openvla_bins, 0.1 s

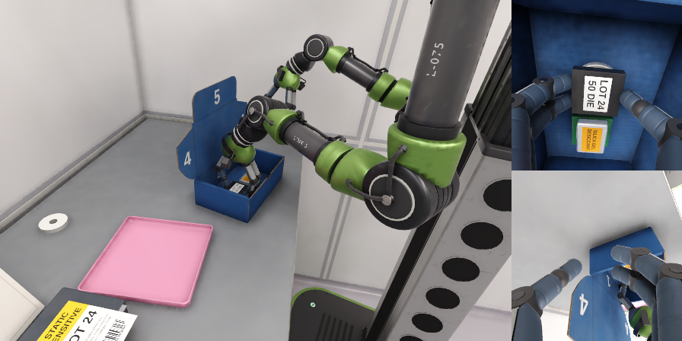R 60 -182 971, -34 91 24, 69 41 -59, 30, tips 0 -24 146, 12 23 146, -12 23 146. L -51 43 821, -5 85 53, -90 -27 33, 47, tips 0 32 145, 12 -32 146, -12 -32 146. Base. Camera 512, 6 -85 -53

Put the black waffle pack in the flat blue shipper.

128 128 128 128 128 128 61 128 128 128 128 128 128 128 128 128 128 128 128 128 128 128 98 128 130 128 128 126 128 128 126 128 128 128 128
